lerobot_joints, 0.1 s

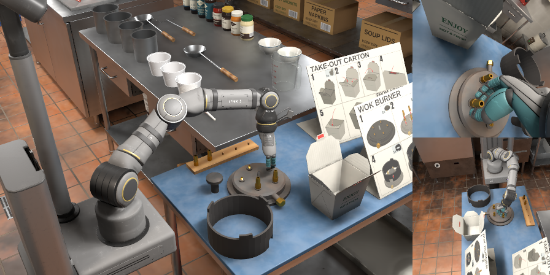R joints -28 63 -55 56 32 86 112, 582 -3 951, 20 28 -94, -55 -76 -35, 24, tips 12 21 104, 20 58 106, 5 57 105. Torso joints 575. Base. Camera -234 -1020 1906, 42 72 -55, 85 -53 -5
{"j1.pos": -28.1, "j2.pos": 63.1, "j3.pos": -54.5, "j4.pos": 56.5, "j5.pos": 32.1, "j6.pos": 85.7, "j7.pos": 112.2, "grip.pos": 29, "thumb_x.pos": 12.4, "thumb_y.pos": 21.2, "thumb_z.pos": 104.4, "index_x.pos": 19.9, "index_y.pos": 57.5, "index_z.pos": 105.6, "middle_x.pos": 5.4, "middle_y.pos": 57.4, "middle_z.pos": 105.1, "t1.pos": 575.4, "forward.pos": 0.0, "left.pos": 0.0, "turn_left.pos": 0.0}

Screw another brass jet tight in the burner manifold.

{"j1.pos": -31.4, "j2.pos": 55.1, "j3.pos": -50.0, "j4.pos": 68.8, "j5.pos": 24.5, "j6.pos": 67.9, "j7.pos": 72.9, "grip.pos": 30, "thumb_x.pos": 12.1, "thumb_y.pos": 21.4, "thumb_z.pos": 104.4, "index_x.pos": 19.8, "index_y.pos": 57.4, "index_z.pos": 105.6, "middle_x.pos": 5.4, "middle_y.pos": 57.3, "middle_z.pos": 104.9, "t1.pos": 575.4, "forward.pos": 0.0, "left.pos": 0.0, "turn_left.pos": 0.0}
